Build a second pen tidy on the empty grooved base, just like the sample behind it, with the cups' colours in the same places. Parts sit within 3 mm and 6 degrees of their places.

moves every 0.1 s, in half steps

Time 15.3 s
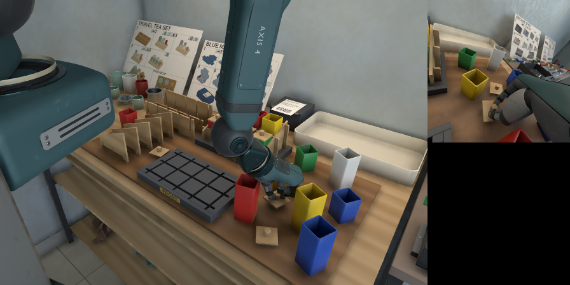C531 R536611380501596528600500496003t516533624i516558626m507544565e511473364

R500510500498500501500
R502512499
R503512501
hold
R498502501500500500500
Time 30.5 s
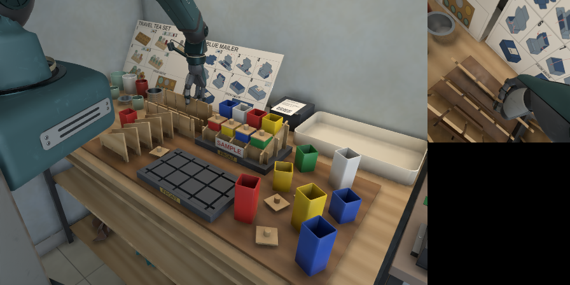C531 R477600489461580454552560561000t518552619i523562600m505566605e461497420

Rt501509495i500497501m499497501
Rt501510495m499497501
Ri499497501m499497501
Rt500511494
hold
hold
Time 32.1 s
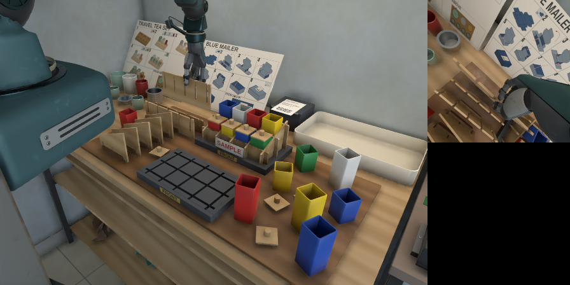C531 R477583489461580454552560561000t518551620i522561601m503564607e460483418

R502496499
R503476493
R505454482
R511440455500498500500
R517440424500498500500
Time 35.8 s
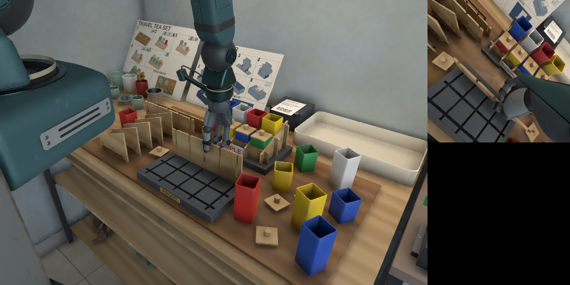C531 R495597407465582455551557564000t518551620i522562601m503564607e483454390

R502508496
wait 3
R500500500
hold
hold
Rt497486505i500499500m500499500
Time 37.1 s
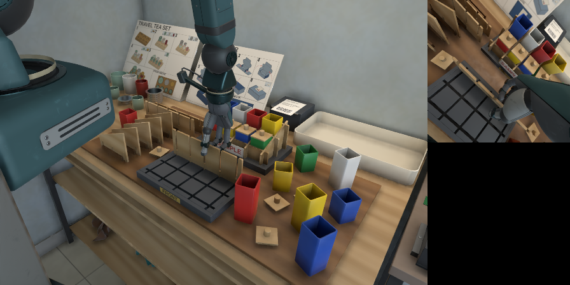C531 R496598407465582455551557564013t515535625i522561601m503564607e484455390

Rt500503499
hold
hold
hold
R501494502
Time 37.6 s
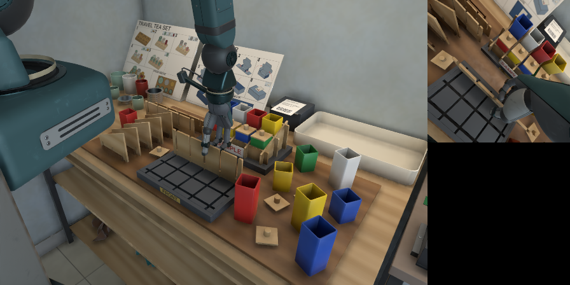C531 R496598407465582455551557564010t515538624i522562601m503565607e484455390

R503484505
R499468513
R491458523
R477460553
R465470582
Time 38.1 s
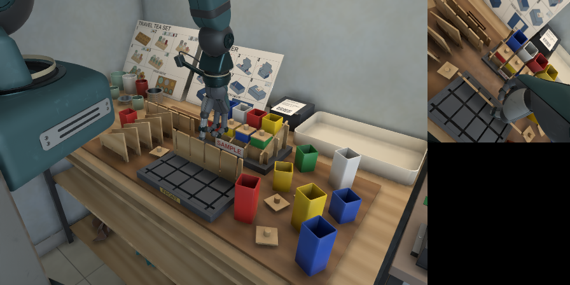C531 R494590413465582456551557565010t515538624i522562601m503565607e478449390

R459482601499500503500
R456490608
R454496609498502501500
R454500609498504501500
R454504609
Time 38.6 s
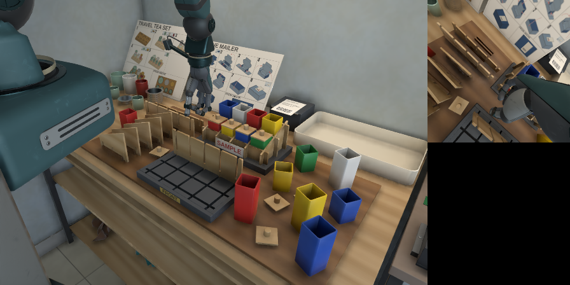C531 R483588441463581455551558563010t515538624i522562601m503565607e468454402

R456506608
R456510608500502500500
R456512608498502501500
R456516608
R456518608
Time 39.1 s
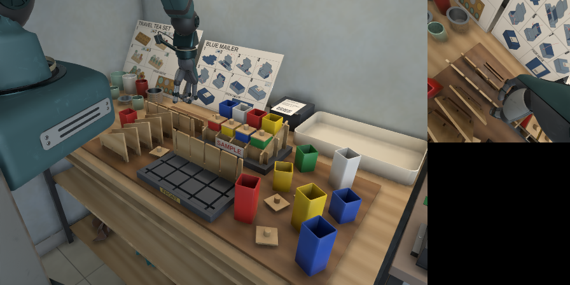C531 R470591472462580454551560562010t515538624i522562601m503565607e459469414

R459522598500502500500
R465528585
R478534558
R488536529
R497524509
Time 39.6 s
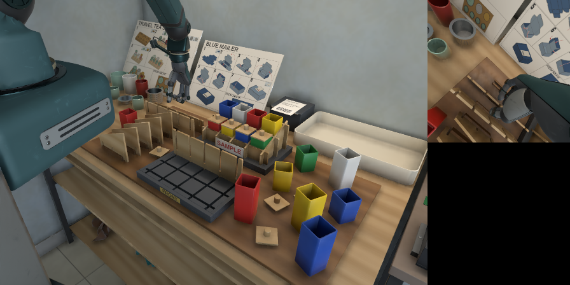C531 R463599488461580453551561561010t515538624i522562601m503565607e454489421

R501510502
hold
hold
hold
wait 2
R501516502
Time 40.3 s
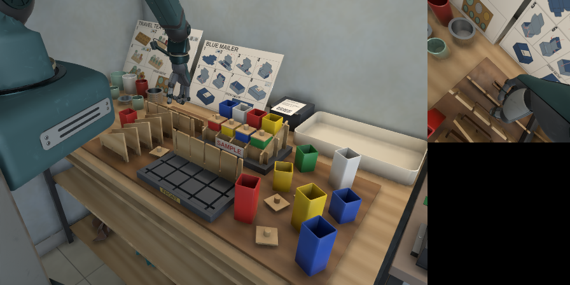C531 R464599488461580454551560561010t515538624i522562601m503565607e454490422

R501534502
R500542500
R500538500
R498530497
R496522493
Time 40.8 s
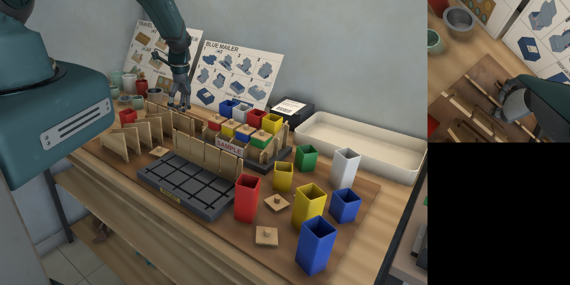C531 R464608488461580454551560561010t515538624i522562601m503565607e455498422

hold
R499504498
R500500500
hold
Rt502509498
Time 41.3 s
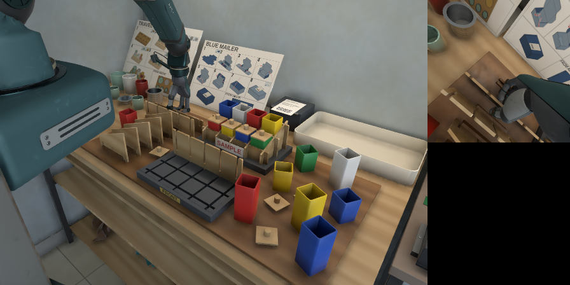C531 R463610488461580454551560561010t515538624i522562601m503565607e454498422

Rt502513496
Rt502513495
hold
Rt501505497
Rt502507496
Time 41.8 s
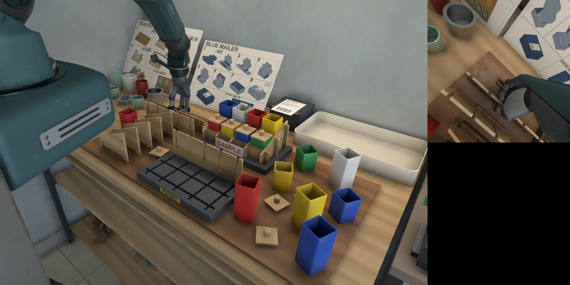C531 R463610488461580454551560561000t517550620i522562601m503565607e454498422

Rt502509496
Rt502509496
Rt502508497
hold
hold
R500486500
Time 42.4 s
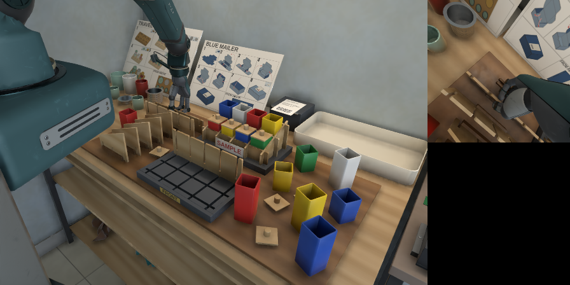C531 R463609488461580454551560561000t518552620i522562601m503566607e454498422

R500468500
R500452500
R500448500
R500466500t500501499
hold
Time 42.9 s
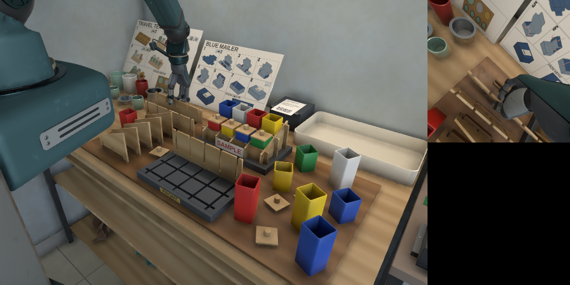C531 R463600488461580454551560561000t518551620i522563601m503566607e454489421

Rt499501498
Rt499503498
R501494497t499505497
R500476493t500507497
R502454482
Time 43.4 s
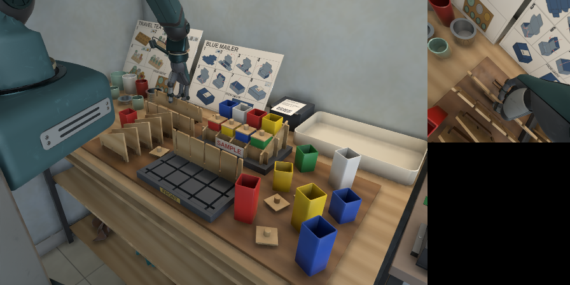C531 R463597487461580454551560561000t517551619i522562601m503566607e454487421

R505436456
R508432428t501502499
R510440402500498500500t501503499
R510452388500498500500t502504499
R512466380500498500500t502505499
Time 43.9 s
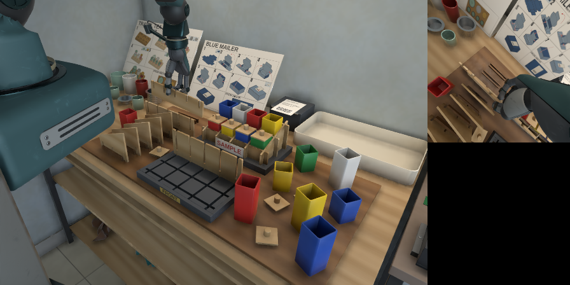C531 R465582464462581455551559562000t518551620i522562601m503565607e455460411

R513478377
R514486376t500506498
R512492375500498500500
R512502375
R512508375500498500500
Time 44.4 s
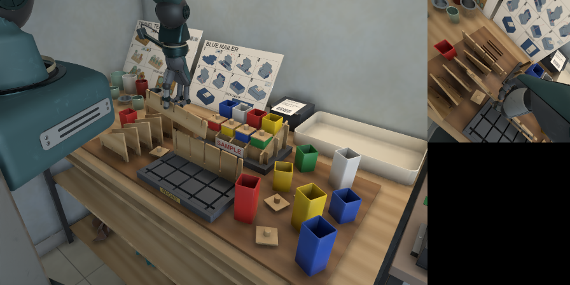C531 R468580432463582456551558563000t518552621i522563601m503566607e458444397

R513516377
R513524377500498500500
R513534381
R512546387500498500500
R510562405
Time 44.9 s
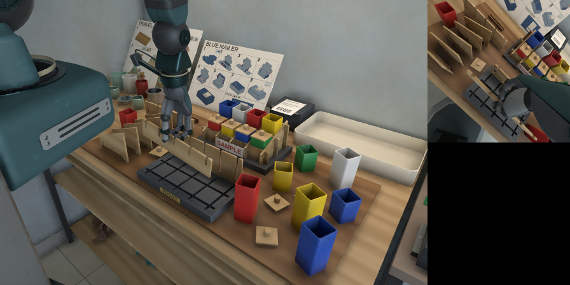C531 R471589401464582455551557564000t518552621i522563601m503566607e467442390

R507572426500498500500
R505568456
R502554482
R499530496
R500510500
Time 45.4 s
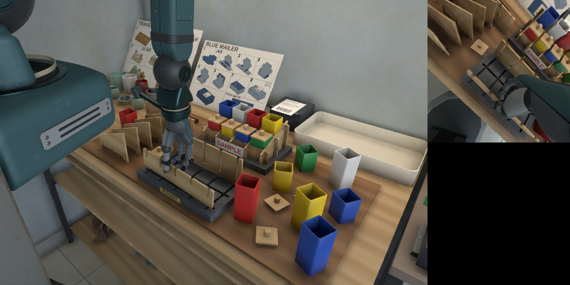C531 R472602393465582455551557564000t518552621i522563602m503565607e478454395

hold
R500500500500500500500
hold
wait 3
R503496501502500499500
R504494499502498499500
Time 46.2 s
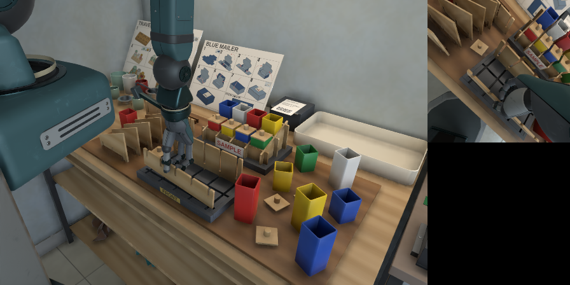C531 R472602393465582455551557565000t518552621i522563601m503566607e478454395

R503498498502498499500
R502504499
R500508500
R502510499
R502510499
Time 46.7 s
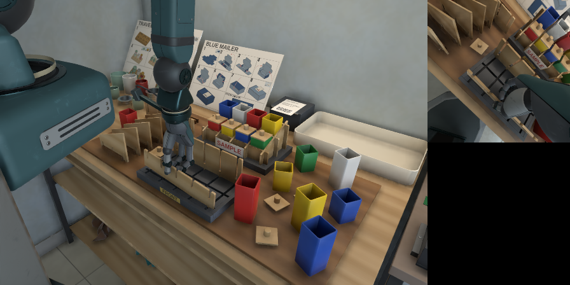C531 R472603393466583455550556565000t518552621i522563601m503566607e479455395

R503510498
R502510499
R502510499
R500508500
R498508501
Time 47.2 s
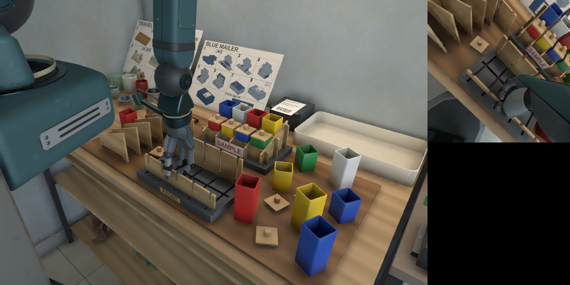C531 R472606393466583455550556565000t518552621i522563601m503565607e480458396

R497510502
R497510502
hold
hold
hold
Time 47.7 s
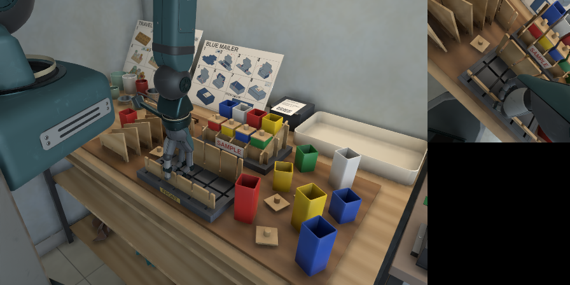C531 R472607393466583455550556565000t518552621i522563601m503565607e480460397

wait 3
Rt498489504i500499500
Rt497487504i500499500
Rt497487504i500501500
Rt498494501i500501500
hold
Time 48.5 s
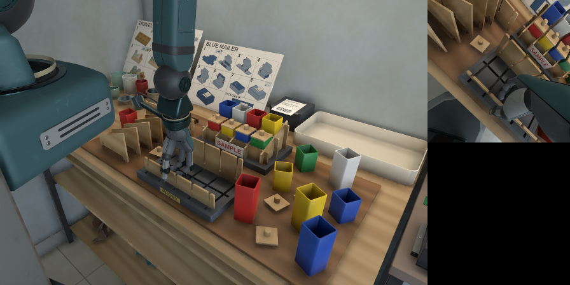C531 R472607393466583455550556565011t515538625i522563601m503565607e480459397

Rt500500499
hold
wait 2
R501494502
R502486503
R502470503
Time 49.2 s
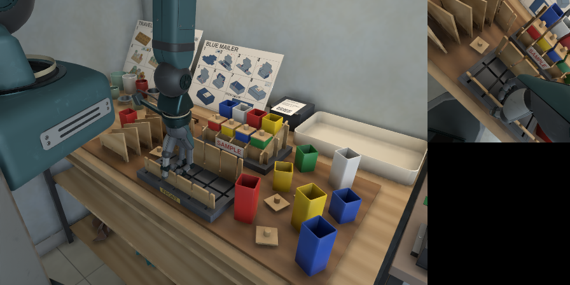C531 R472606393466583455550556565011t515538624i522563601m503565607e480458397

R503452505
R513434516
R525424531498502501500
R543428551497504502500
R553442566495506503500
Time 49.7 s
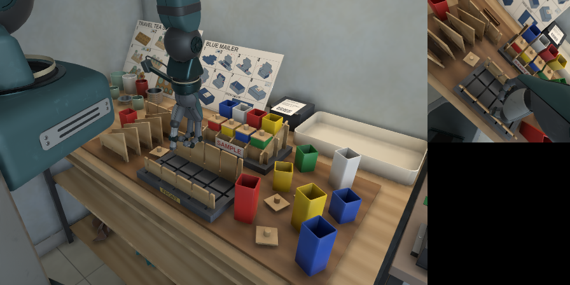C531 R479588401464582455551557564011t515538624i522563601m503565607e473444388

R556462571495504503500
R553482566495504503500
R537508545
R521524525498502501500
R508520509
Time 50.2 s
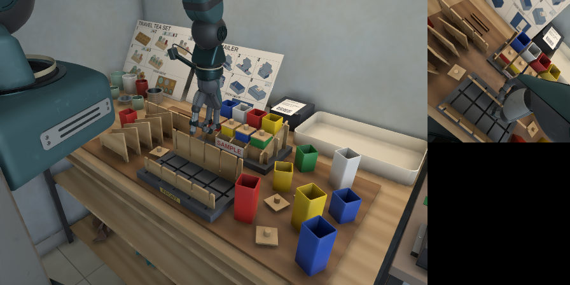C531 R489587414461580454551561561011t515538624i522563601m503565607e475447390

hold
hold
hold
hold
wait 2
R499518503
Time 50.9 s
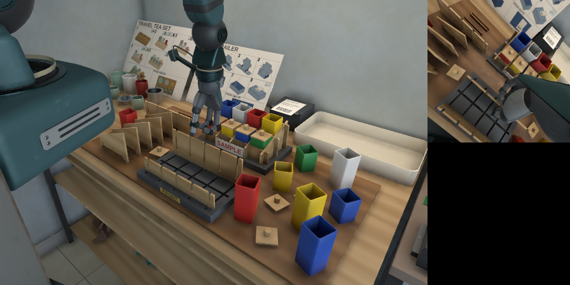C531 R489588413461580454552560561011t515538624i522563601m503565607e475447391

R499534503
R501542502
R500540500
R498530497
R494520494
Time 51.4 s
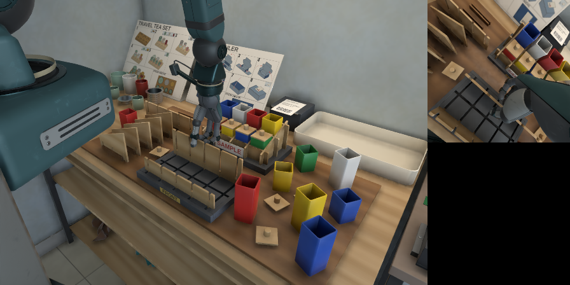C531 R488597414461580454551561561011t515538624i522563601m503565607e478454395

R497510495
R499504498
hold
hold
Rt501509498
Rt502513495
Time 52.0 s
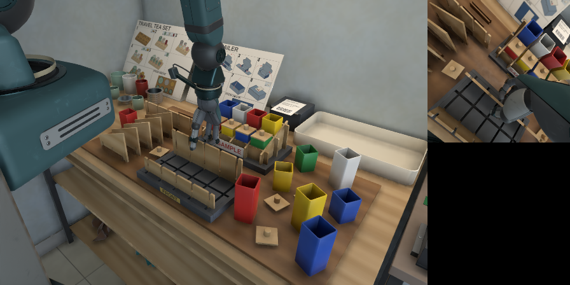C531 R488598413461580454552560561009t515540624i522563601m503565607e479455395

Rt503513495
Rt502509496
Rt502509496
Rt503511494
Rt503512494
